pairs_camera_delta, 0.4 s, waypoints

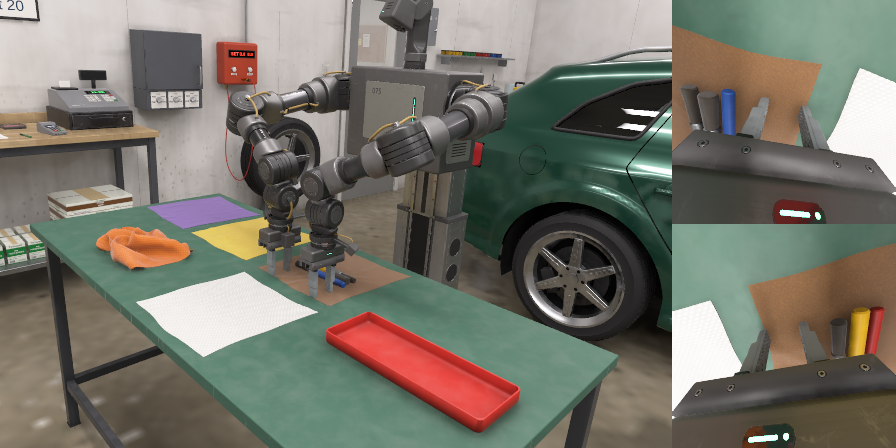R -157 123 1449, -6 95 31, 72 -18 67, 41. L -38 168 1333, -5 95 31, -72 18 -67, 42. Base. Camera 1389, 5 -95 -31

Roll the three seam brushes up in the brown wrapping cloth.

R: position x=+3 y=+1 z=+5 rotation rx=+0.0 ry=+0.0 rz=+0.0 grip=-20 | L: position x=+4 y=+1 z=+4 rotation rx=+0.4 ry=+0.0 rz=+0.0 grip=-20 | base forward=+0 left=+0 turn_left=+0.0
